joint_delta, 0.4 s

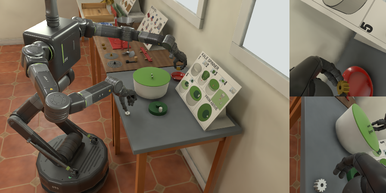R joints 75 44 -86 111 72 -47 -19, 447 -68 862, 24 -4 -97, 14 99 0, 41, tips 15 18 124, 24 75 126, 6 75 125, -10 40 66, -21 39 59. L joints 74 40 -64 60 -140 72 -151, 653 422 894, -12 26 -96, -96 -26 5, 22, tips 15 -27 124, 24 -66 126, 6 -64 125, -10 -41 58, -22 -41 52. Torso joints 278. Base. Camera 770 -1120 1709, -18 80 -58, 97 25 5

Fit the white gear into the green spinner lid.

R500500500500500499501501t500500500i500501500m500500500r500500499l500500500 L498479497439495469497485t501491498i500505499m500503499r500500500l500500500 B500500500
